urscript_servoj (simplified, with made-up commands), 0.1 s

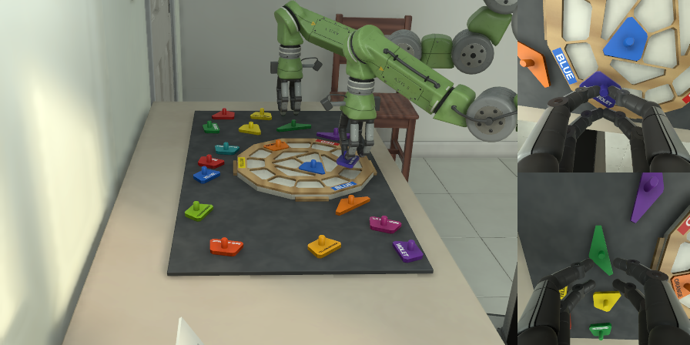R joints 4 19 56 35 125 141 15, 605 -236 74, -1 0 -100, -28 96 0, 27, tips 18 -21 146, 18 21 146, -18 21 147, -18 -21 146. L joints -22 -35 91 60 115 154 -114, 413 67 78, 1 0 -100, 35 -94 1, 6, tips 18 11 145, 18 -11 145, -18 -5 144, -18 5 143. Torso joints 641. Base. Camera 430 1423 632, 14 -90 -42, -99 -16 2
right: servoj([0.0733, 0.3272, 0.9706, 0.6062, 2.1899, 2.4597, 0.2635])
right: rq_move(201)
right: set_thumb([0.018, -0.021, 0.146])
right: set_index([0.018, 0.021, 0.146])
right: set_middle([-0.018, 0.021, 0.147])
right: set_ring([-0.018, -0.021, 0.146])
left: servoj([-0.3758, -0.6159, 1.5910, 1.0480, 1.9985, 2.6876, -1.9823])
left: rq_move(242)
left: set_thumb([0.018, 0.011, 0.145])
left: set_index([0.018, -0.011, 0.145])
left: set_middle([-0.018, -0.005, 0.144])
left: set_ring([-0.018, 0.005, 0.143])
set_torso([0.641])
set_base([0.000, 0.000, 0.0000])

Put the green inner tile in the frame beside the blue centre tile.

right: servoj([0.0834, 0.3304, 0.9168, 0.6421, 2.2272, 2.4160, 0.3181])
right: set_middle([-0.018, 0.022, 0.147])
left: servoj([-0.3885, -0.6283, 1.5489, 1.0780, 2.0274, 2.6566, -1.9855])
left: rq_move(255)
left: set_thumb([0.018, -0.008, 0.135])
left: set_index([0.018, 0.017, 0.130])
left: set_middle([-0.018, 0.017, 0.130])
left: set_ring([-0.018, -0.016, 0.131])
set_base([0.000, 0.000, -0.0001])
